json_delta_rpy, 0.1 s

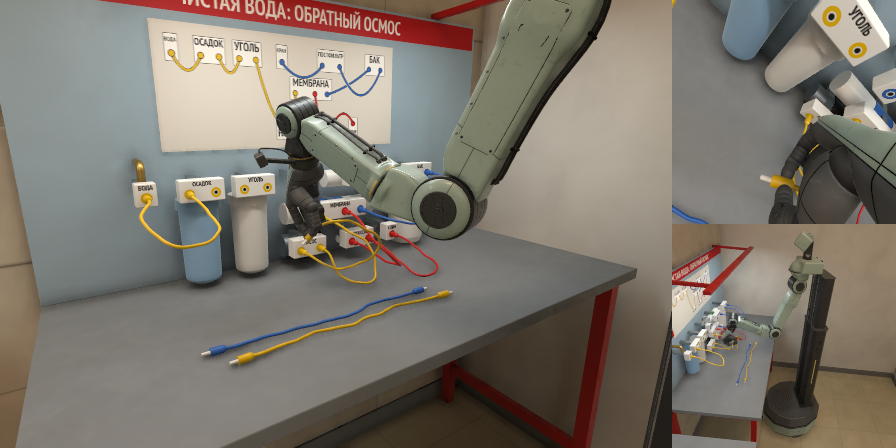R 553 0 154, -43 -3 -90, 81 -46 -37, 1, tips 21 41 128, 25 68 130, 8 55 76, -14 52 67. Base. Camera -41 609 396, 64 -73 -24, -76 -65 -1

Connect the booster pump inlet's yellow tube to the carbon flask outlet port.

{"arm": {"position": {"x": 10.6, "y": -1.5, "z": 5.0}, "rotation": {"roll": -2.8, "pitch": -2.7, "yaw": -6.1}, "grip": 0.00}}
